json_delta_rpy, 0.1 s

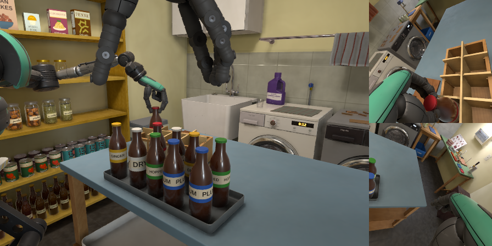R 400 -299 356, 0 0 -100, 100 0 0, 96, tips 15 -12 123, 21 106 124, 4 106 125, -13 107 122, -28 104 102. L 493 397 178, 1 0 -100, -99 11 -1, 17, tips 15 -29 124, 24 -61 125, 6 -60 125, -10 -43 56, -22 -42 51. Base. Camera 359 -559 368, 25 94 -25, 97 -25 1

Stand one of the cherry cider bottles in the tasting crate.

{"left": {"position": {"x": 0.1, "y": 0.0, "z": -0.7}, "grip": 0.02}}
